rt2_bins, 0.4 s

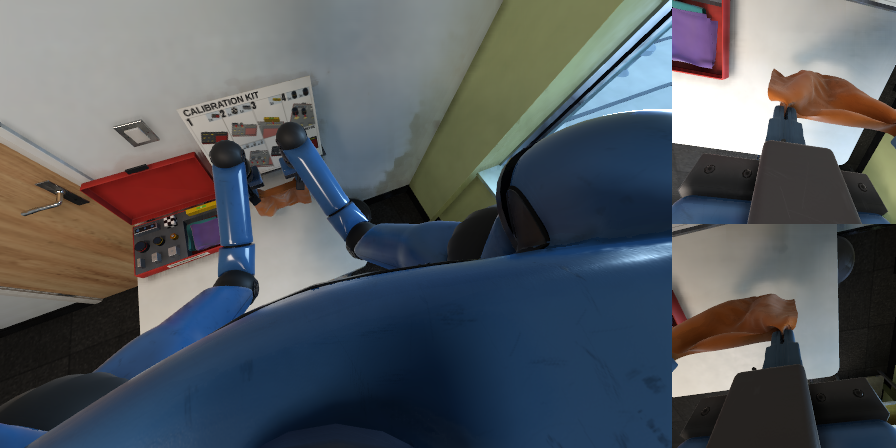R 562 -83 278, 15 -1 -99, 0 -100 1, 3. L 563 79 277, 14 1 -99, 0 -100 -1, 3. Base. Head -22 66. Camera 86 -22 942, 38 -15 -91, -37 -93 0

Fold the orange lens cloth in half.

0 127 128 121 129 131 128 245 128 128 121 127 130 128 245 128 128 128 128 128
